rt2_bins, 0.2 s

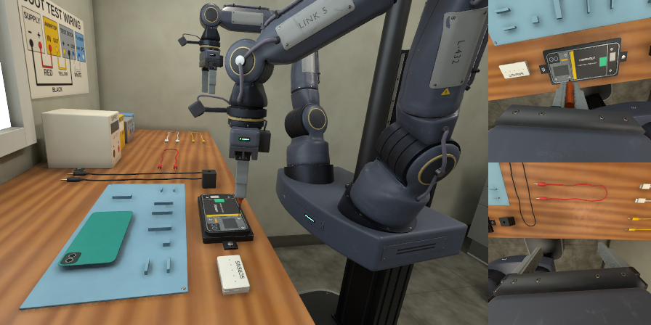R 362 -361 1070, 0 0 -100, 0 -100 0, 110. L 391 129 900, 0 0 -100, -34 -94 0, 14. Camera 550 571 1085, -33 -90 -27, -94 32 7

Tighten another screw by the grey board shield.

0 128 128 128 128 128 128 0 128 128 129 128 128 189 254
